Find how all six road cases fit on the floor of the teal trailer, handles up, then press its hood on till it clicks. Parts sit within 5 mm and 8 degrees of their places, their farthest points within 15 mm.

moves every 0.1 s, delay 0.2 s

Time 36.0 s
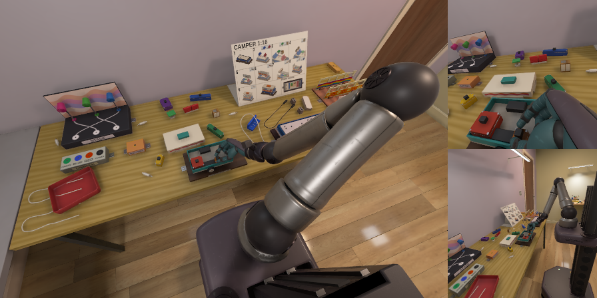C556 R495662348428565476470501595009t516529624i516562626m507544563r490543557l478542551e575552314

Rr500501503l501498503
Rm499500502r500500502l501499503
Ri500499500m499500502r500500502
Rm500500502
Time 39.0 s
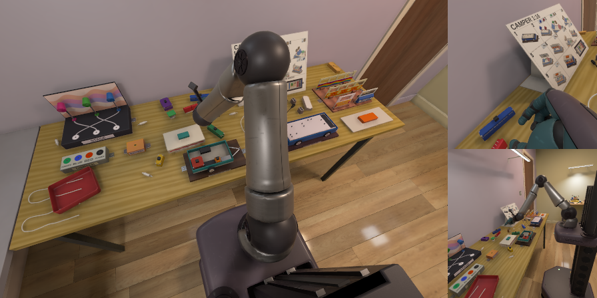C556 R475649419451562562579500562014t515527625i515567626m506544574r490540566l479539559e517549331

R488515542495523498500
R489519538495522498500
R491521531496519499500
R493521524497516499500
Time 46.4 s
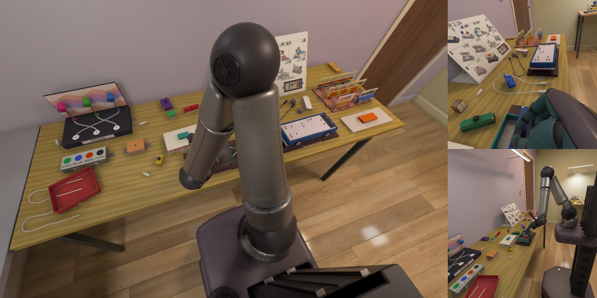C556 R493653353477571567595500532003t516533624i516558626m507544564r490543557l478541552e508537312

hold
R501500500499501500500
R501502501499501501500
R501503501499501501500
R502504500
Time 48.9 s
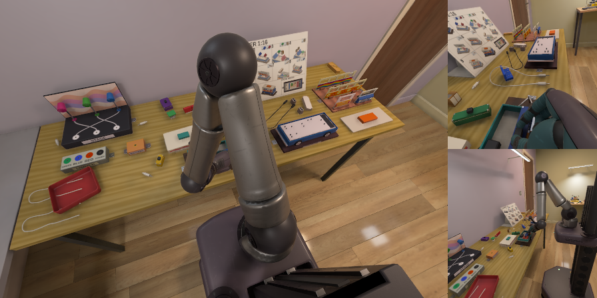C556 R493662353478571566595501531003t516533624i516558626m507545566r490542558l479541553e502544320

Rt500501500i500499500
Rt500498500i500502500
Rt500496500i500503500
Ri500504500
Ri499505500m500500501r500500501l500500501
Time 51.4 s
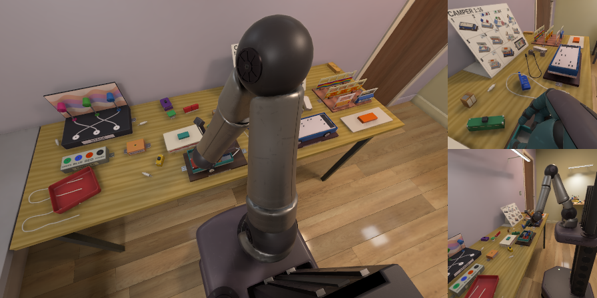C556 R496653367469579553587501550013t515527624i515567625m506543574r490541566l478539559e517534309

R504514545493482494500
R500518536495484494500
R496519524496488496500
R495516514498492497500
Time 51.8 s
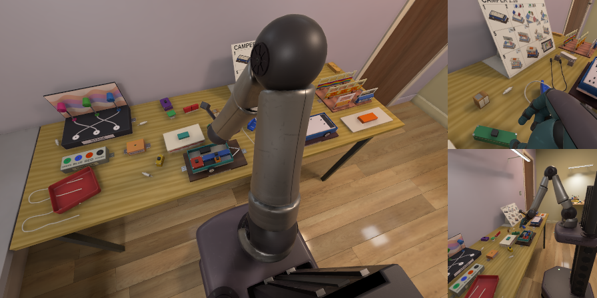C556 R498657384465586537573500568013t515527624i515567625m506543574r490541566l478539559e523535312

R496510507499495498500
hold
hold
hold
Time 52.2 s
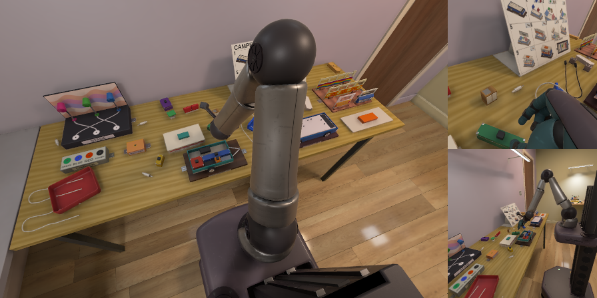C556 R496662389465588531566500575013t515527624i515567625m506543574r490541566l478539559e523539319

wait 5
R497503502
R493507505
R490511509
R489513510
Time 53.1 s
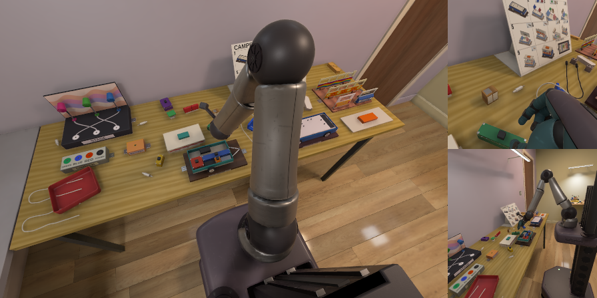C556 R496662390465588531566499575013t515527624i515567625m506543574r490541566l478539559e523540321

R490514509
R492514507
R495512505500500501500
R497510503e501510511
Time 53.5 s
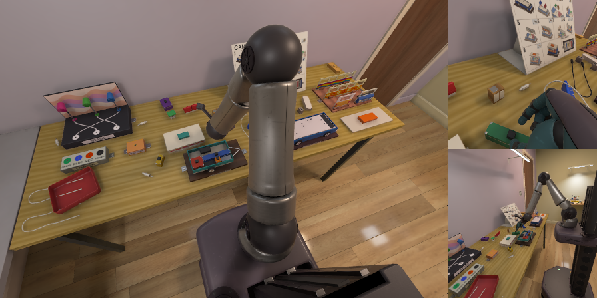C556 R492667393465588531566500575013t515527624i515567625m506543574r490541566l478539559e521544326

Re502506507
hold
R500500499
Rt500504500i500495500
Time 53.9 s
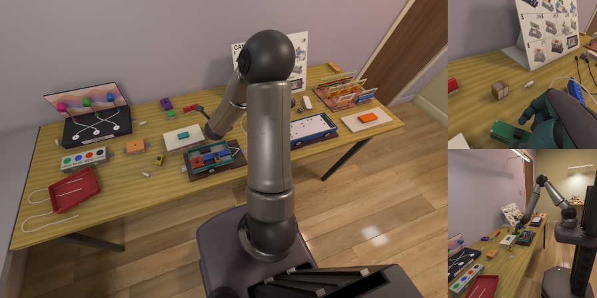C556 R490671394464588531566500575013t515527624i515567625m506543574r490541566l478539559e520547330

hold
Rt500504500i500495500
Rt500503500i501495500
Rt500503500i501495500
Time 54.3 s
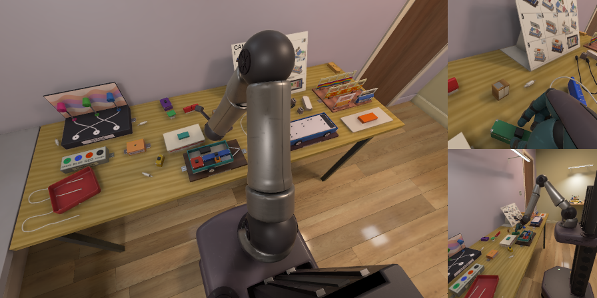C556 R490671394464588531566500575008t515530624i515562626m506543574r490541566l478539559e520548330

Rt500503500i501495500
Rt500504500i500495500
Rt500502500i500497499
Rt500506498i501493497m500500499r500500498l501500499
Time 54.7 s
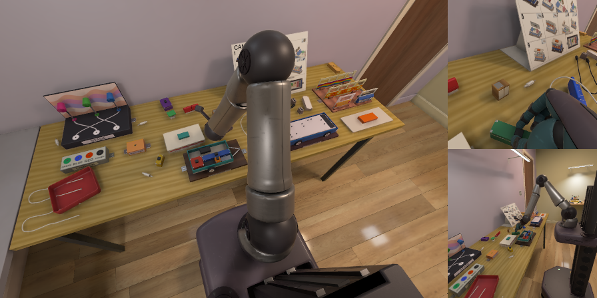C556 R490671394464588531566500575003t515533624i516558626m506544574r490541566l478539559e520548330

Rt501511496i502489495m500500497r500500497l501500497
Rt501512496i502489496r500500497
Ri502488496m500500497r500500497l501500497
Rm500500497r500500497
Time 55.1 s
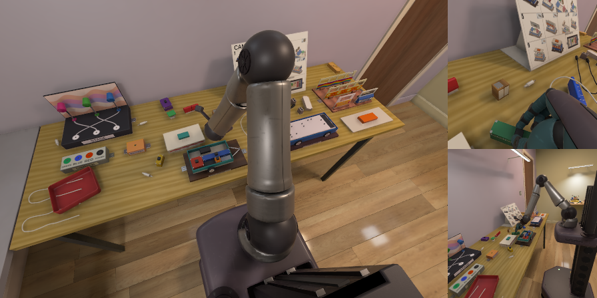C556 R490671394464588531566500575001t515534624i516556625m506544572r490541564l479539557e520548330

Rm500500497r500500497l500501498
Rm500500497r500500497l500500498
hold
R501498499m500500497r500501497l500501498
R501492499
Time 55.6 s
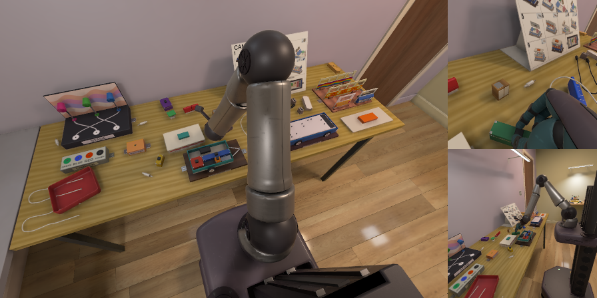C556 R490671394464588531566500575001t515534624i517556625m506544567r490540559l479539554e520548330

R501484499m500500497
R501475500500498500500m500501498r499501499l500501499
R500468499500494500500
R500463496500488500500
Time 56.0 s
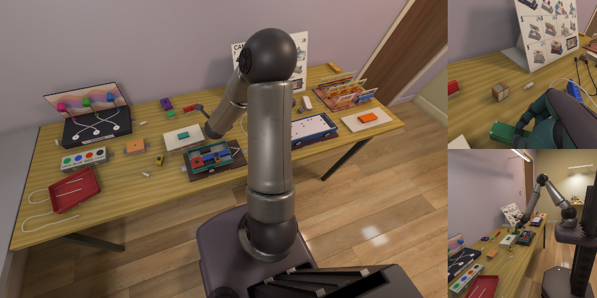C556 R490668394464588531566500575001t515534624i517556625m506544564r490541557l479541552e520546328

R499460491500482500500m500500499r500501499
R496462484500478500500
R493466477500477500500
R490475469500477500500
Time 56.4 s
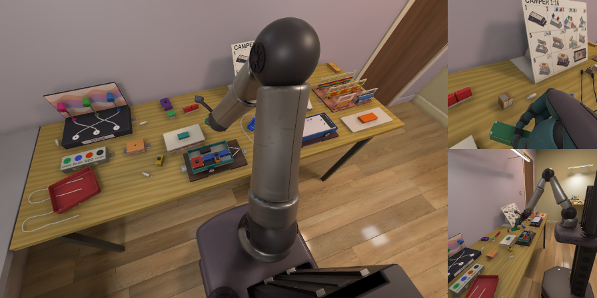C556 R490655392460588525553500585001t515534624i517556625m506545563r490542556l478541551e523538317

R488482465500477500500
R487489461500476500500
R486494460500476500500
R486498460500476500500
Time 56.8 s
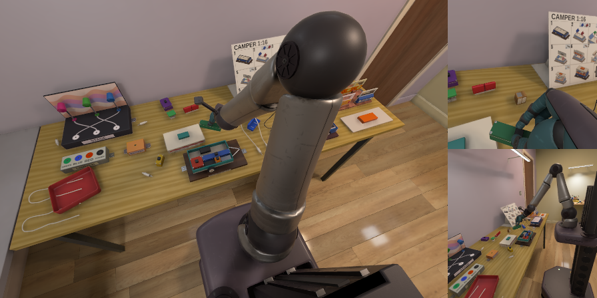C556 R486647382455588513528500596001t515534624i517556625m506545563r490543556l478541551e530532305

R485501460500476500500
R486503461500477500500
R486505463500478501500
R488509469500480501500
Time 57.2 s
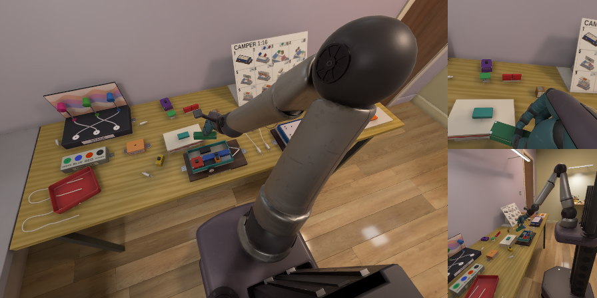C556 R481647367454589500499500600001t515534624i517556625m506545563r490543556l478541551e541531301

R491513476500483501500
R495515486500488501500
R498514493
R500510497500497500500
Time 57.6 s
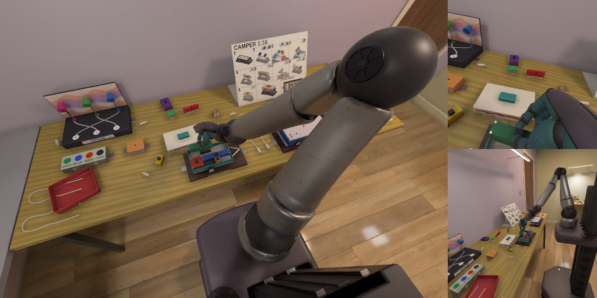C556 R477650357455589489476499597001t515534624i517556625m506545563r490543556l478541551e552535305

hold
R500501499
hold
Rt502512497i501489496
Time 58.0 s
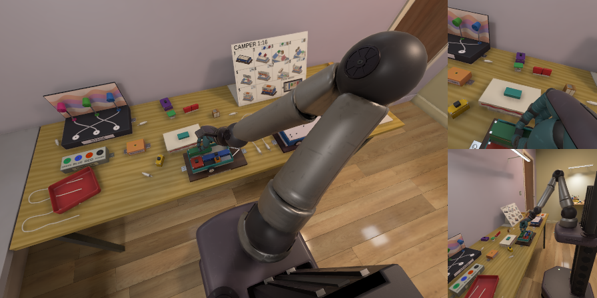C556 R476653355455589487472500596001t515534624i517556625m506545563r490543556l478541551e556539310

hold
R501500500500501500500
R501502500
R501503500
R501504500
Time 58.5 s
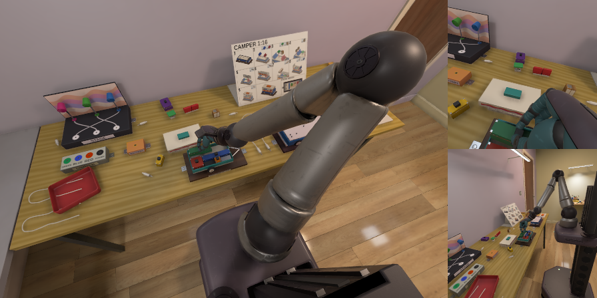C556 R476653356455589488472500596001t516534624i516556625m506545563r490543556l478541551e555539310

R501504499
R500505499
R501505498
R501505497
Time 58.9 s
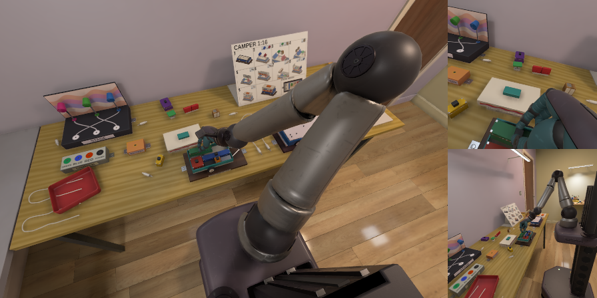C556 R476655356455589488473500596001t516534624i516556625m506545563r490543556l478541551e555539311

R502505496
R501505497e505506506
R500505498e505506507
R499505499e503506507
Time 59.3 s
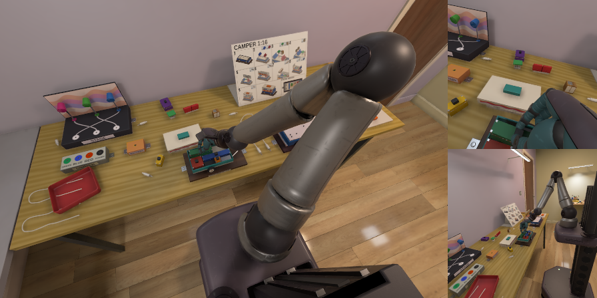C556 R477657355455589488473500596001t516534624i516556625m506545563r490543556l478541551e555541313

R499504499e500504506
R500505499e499504506
R500505499e499504507
R500506499e499504508
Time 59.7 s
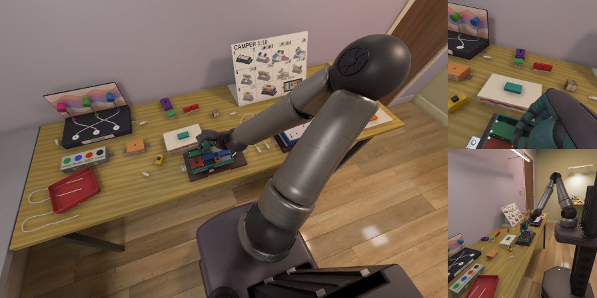C556 R476658355455589488473500596001t516534624i516556625m506545563r490543556l478541551e556542316

R500506499e500505508
R500506499e500505507
R500504499e500504505
Re500502503
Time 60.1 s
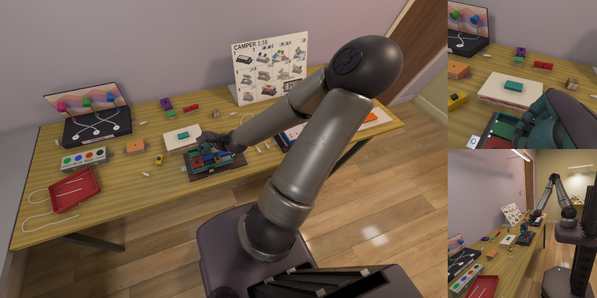C556 R476661355455589488473500596001t516534624i516556625m506545563r490543556l478541551e556544318

hold
hold
Rt501510496i502489496
Rt500505499i501495499
Rt500499500i500501500
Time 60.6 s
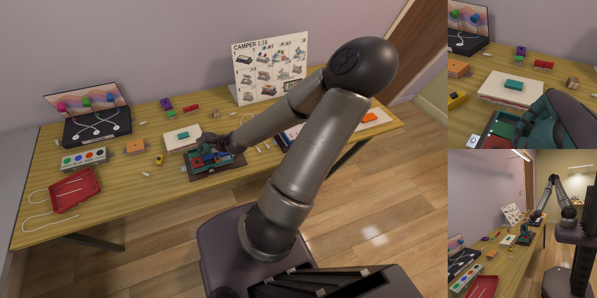C556 R476662355455589488473500596001t516535624i516556626m506545563r490543556l478541551e556545320

Rt500497500i499502500
Rt500495500i499504499
hold
hold
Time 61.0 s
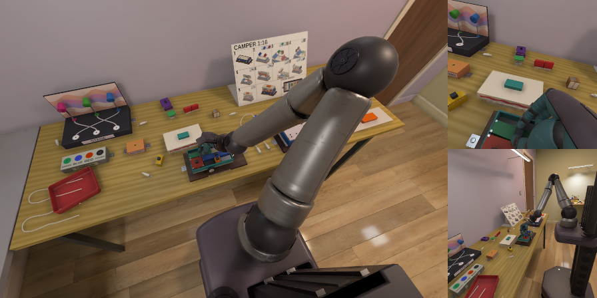C556 R476662355455589488473500596003t516533624i516558626m506545563r490543556l478541551e556545320

Rt500497500
hold
hold
hold
R500494499t501497501i500503501m500500501r500500501l500500501
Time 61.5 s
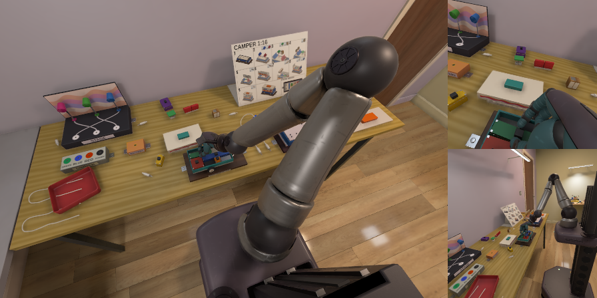C556 R476662355455589488473500596009t515529624i515562625m506545563r490543556l478541551e556545320

R499488499500501501500t500494501i499505500m500499505r500500503l500500503
R494481498500503502500t500498500i500504500m500499504r500499503l500499503
R486478497499505504500t499500500m500499507r500498506l501498505
R471481496499508505500t499502500i500501500m500500504l500499503
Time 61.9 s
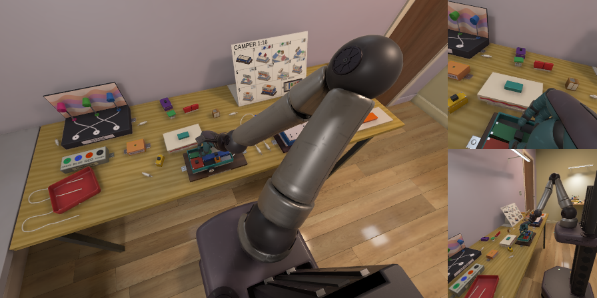C556 R476660355455588488474500596014t516525625i515565625m506544566r490542558l478541553e556544318

R458487495499511507500m500501504r500500503l500500503
R448494494499513507500t500501500m500500502r500500502l500500502
R445500493499513508500m500500502r500500502
R446506494499513508500m500500502r500500502l501500501
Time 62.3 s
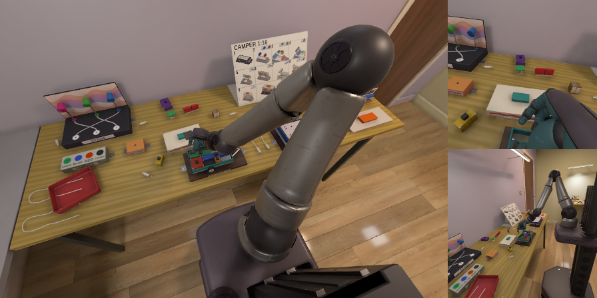C556 R465654354448585492484499599014t515527625i515567625m507544571r490541563l478540557e548539315

R451513494499513508500m500500502r500500502l501500501
R460518496500511506500
R470520497500509505500l500499501
R480518498500507504500
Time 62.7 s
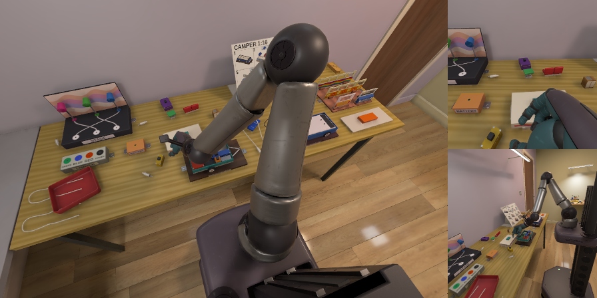C556 R446656352439580499499500600013t515527625i515567625m507543573r490541566l479540559e531543324

R488514498500505503500
R495508499
R499504499
hold
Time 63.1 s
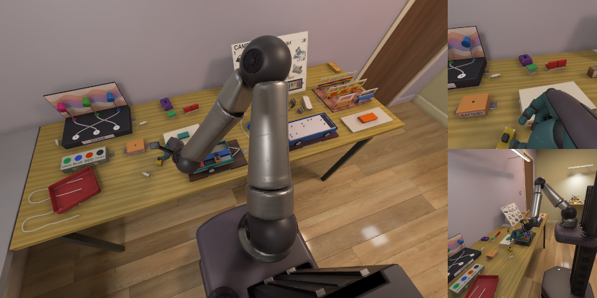C556 R439662352436577504508500600013t515527625i515567625m507543574r490541566l478539560e521552334

hold
hold
R496502500
R492506501
R488510501
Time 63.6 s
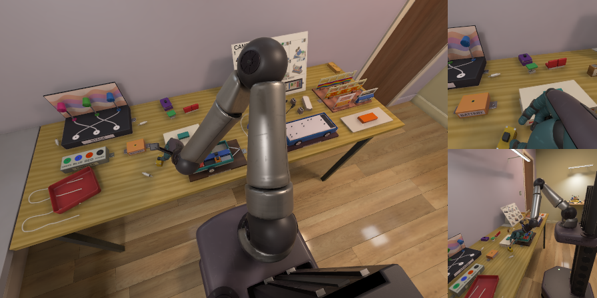C556 R439663352436577505508500600013t515527625i515567625m507543574r490541566l478539560e520553336

R486513501
R487514500
R489514500
R493512500501500500500
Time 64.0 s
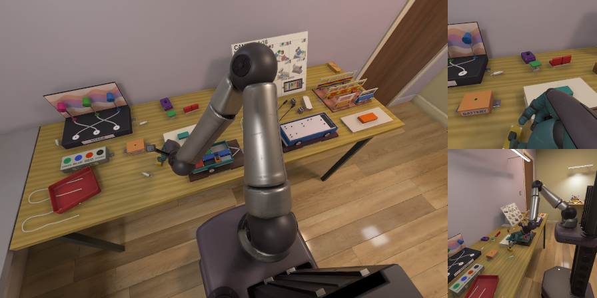C556 R434667352436577505508500600013t515527625i515567625m507543574r490541566l478539560e516557338

R496509500
R499505500
R500502500
hold
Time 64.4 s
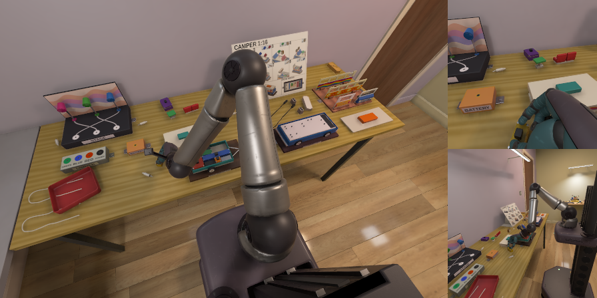C556 R431671353436577505508500600013t515527625i515567625m507543574r490541566l478539560e512562341

Rt499506500i500495500
hold
Ri500495500
Rt498505500i500495500
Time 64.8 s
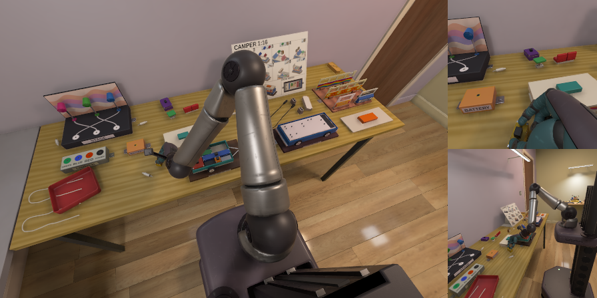C556 R431671353436577505508500600009t516529625i515565626m507543574r490541566l478539560e512563342

Rt498505500i500495500
Rt499505500i501495500
Rt499504498i501496498r500500499
Rt499508497i501492497m500500498r500500497l501501498
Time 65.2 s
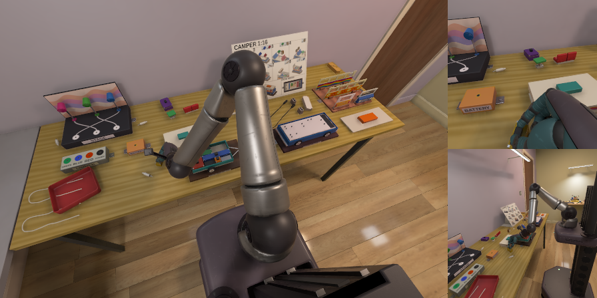C556 R431671353436577505508500600003t517534625i515560626m507543574r490541566l478539560e512563342

Rt500512495i502488495m500500497
Ri502489496m500500497r500500497l501500497
Ri502489496m500500497r500500497l501500497
Rt499508498i501492498m500500497r500500497
Rt498505499i500495499m500500497r500500497l500500498
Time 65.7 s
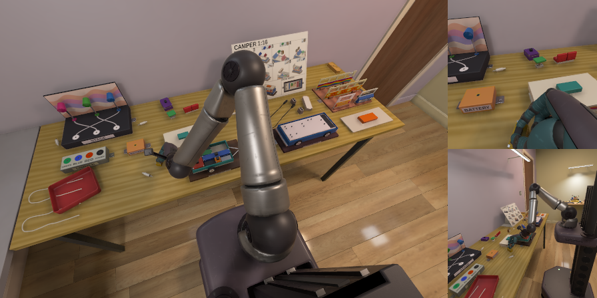C556 R431671353436577505508500600001t517535624i516559625m507544571r490541563l479539557e512563342

Rt499506499i501494499m500500497r500500497l500500498
R501499499t499508498i501492498m500500497r500501498
R501494499t500509497i502491497m500500497r500501498l500501498
R501487499t500510496i502489496
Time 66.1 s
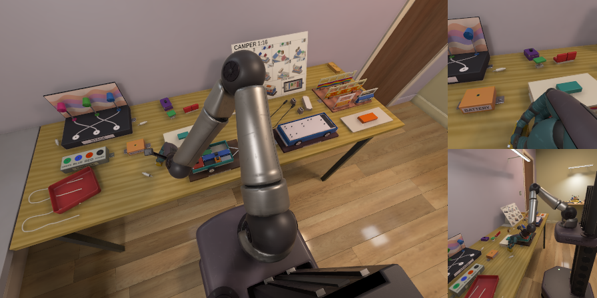C556 R431671353436577505508500600002t517535625i516560626m507544567r490540559l479540554e512563342

R501477499500502501500t500507498i501493498m500501498r499501498
R501471499500504501500t500505499i500496499m500501500r499501499l500501500
R503469499500510500500m500500501r500501501
R504468499500515500500i500495498m500500502l500500501
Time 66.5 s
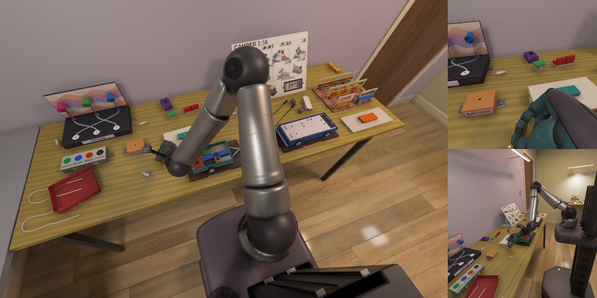C556 R431666353436576506509500600002t516534624i516559626m507544564r490542557l479541552e513559339

R508468498500519500500
R512470499500521500500e497479476
R518473499500522500500t501506498r500499501e499482479
R523477501500522500500t501507498i501493498
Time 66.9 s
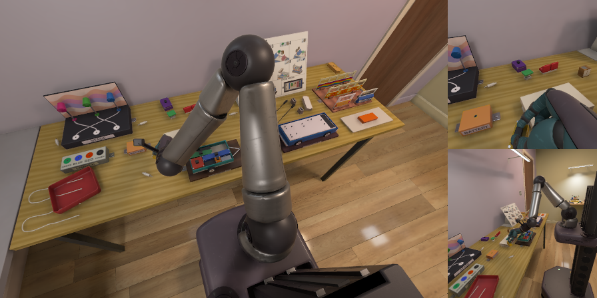C556 R433655353438576517527500596002t516534625i516560625m507544566r490542558l478541553e512550331

R527481501500522499500t501508498i501492498m500500499r500500499
R529486501500522499500t501509497i501491497m500500498l500501499
R531491501500522500500t501510497i502489497r500501498l500501498
R532495502500522500500t501511496i502488496m500500498
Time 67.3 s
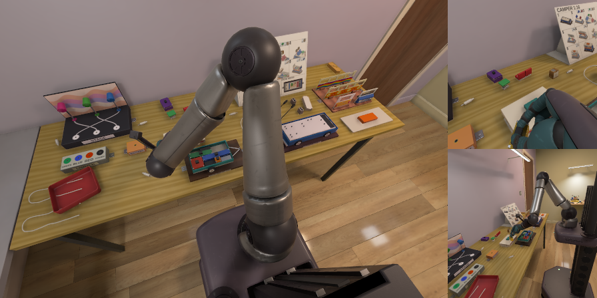C556 R441648354445577533551500586002t516535624i516560625m507545565r490542558l478541553e512544324

R533498502500522500500t501509497i501490497r499501498
R533499503500522500500t501511497i501489497
R532501503500522500500t501510497i501491497
R532502503500522500500t501508497i501492497
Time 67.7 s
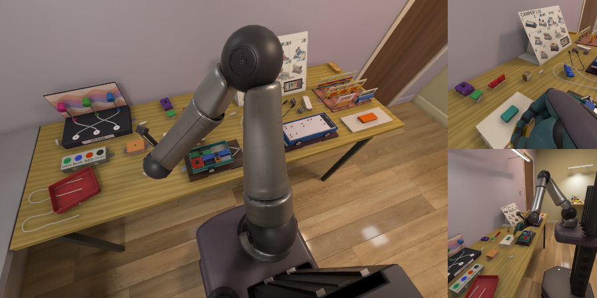C556 R452646355456577546572500569002t516535624i516559625m507545563r490543556l478542551e512542321

R530505502500521499500t501505499i501495498m499500501
R528507502500520499500m499500502r500499502l501499501
R522510501500518500500m500500503l501499502
R516512501500515500500r500499502e493513514
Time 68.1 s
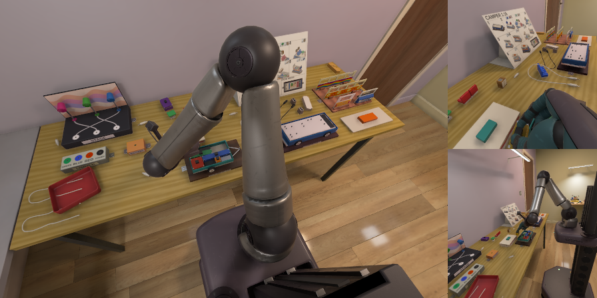C556 R463647357469577556588500548002t516534624i516559625m506545563r489543556l478542551e511542321

R510513500500510500500
R506513500
R502508500
R501504499
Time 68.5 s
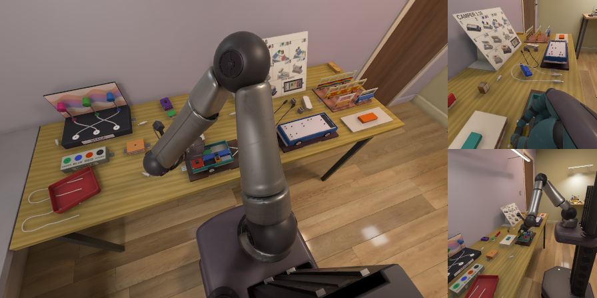C556 R469652358479577560594500533002t517535625i516560625m507544566r490542559l478541553e509546325

hold
R501500499
hold
hold
R501501500501500501500
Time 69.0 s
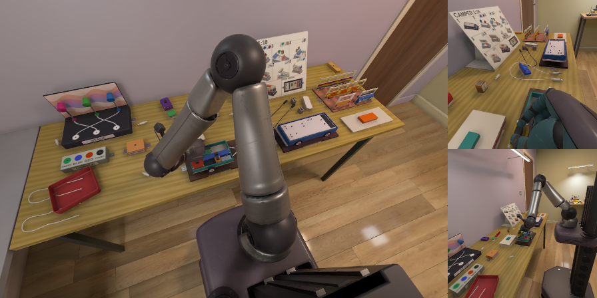C556 R469653358479577560595500533002t517535625i516560625m507544566r490542559l478541553e507548327

R502503499
R502505499501499501500
R502506499
R502505498
R502505496
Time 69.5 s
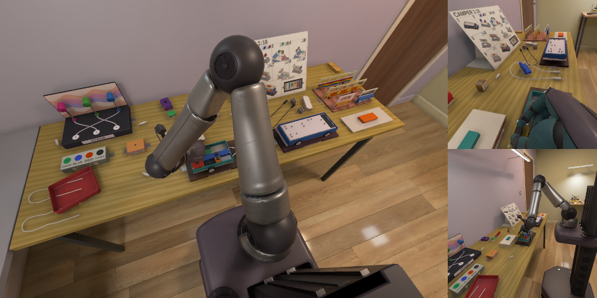C556 R469655358478576561594500533002t517535625i516560625m507544566r490542559l478541553e507548328

R502504495
R502504496
R501505498
R500505499
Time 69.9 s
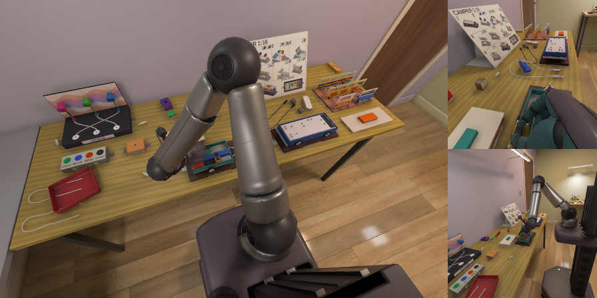C556 R469657357478576561594500533002t517535625i516560625m507544566r490542559l478541553e506550328

R499505500
R499504500
R500505500
R501505500
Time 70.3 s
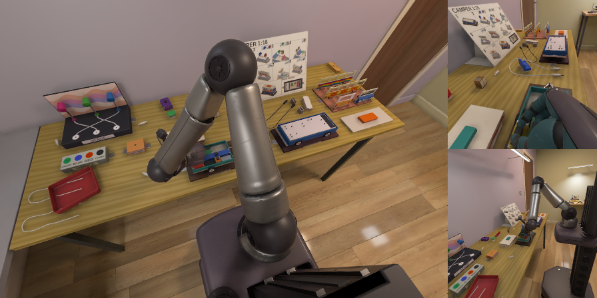C556 R469658356478576561594500533002t517535625i516560625m507544566r490542559l478541553e504551329

R501506500
R501506500
R501505499
R501503499
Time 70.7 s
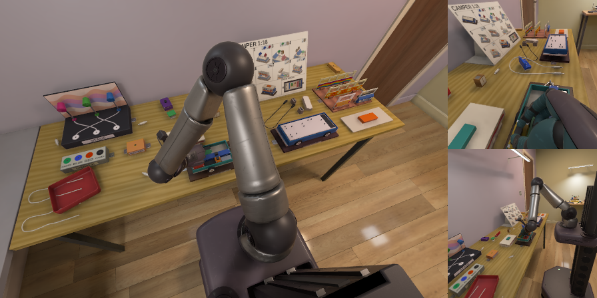C556 R469661357478576561594500533002t517535625i516560625m507544566r490542559l478541553e503553331

hold
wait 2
Rt501504499i500496499m500500501r500500501
Rt500501500i500499500m500500501r500500501
Rt500499500i500501500m500500499r500500499
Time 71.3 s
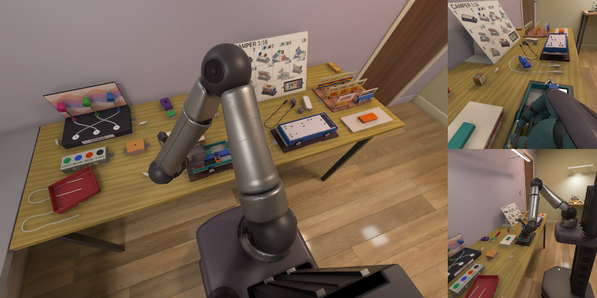C556 R469662357478576561594500533002t517535625i516560625m507544566r490542559l478541553e502554331

Rt500496500i500503500m500500499r500500499
Rt500495500i500505500
Ri500504500
Rt500497500i500501500m500500502r500500501l500500501
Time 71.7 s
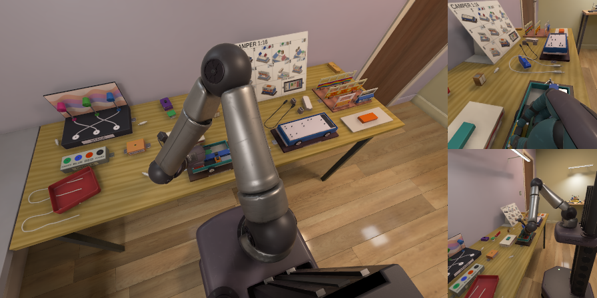C556 R469662356478576561594500533006t517532625i516562626m507544566r490542558l478541553e502554331

hold
Rm500500501
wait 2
R501493500t499498500i499502500m500500502r500500502l500500501
R501487501m500499504r500498503l501498503
R497481508502500501500m499499505r500498503l501499504
